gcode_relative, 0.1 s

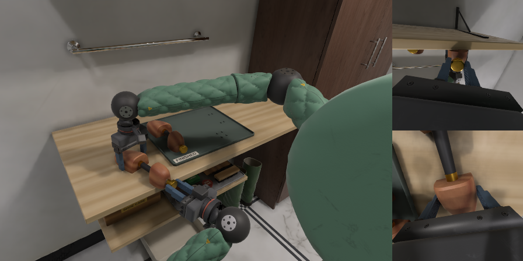R 736 118 14, 0 0 -100, -45 89 0, 83. L 560 30 20, 89 45 0, -44 89 14, 30. Base. Camera 58 206 546, 77 -37 -52, -41 -91 4

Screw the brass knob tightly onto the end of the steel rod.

T1 G91 G1 X0.0 Y0.0 Z0.0 A0.0 B0.0 C0.0 S73.1
T2 G91 G1 X0.5 Y0.5 Z0.1 A11.1 B5.3 C0.5 S20.7
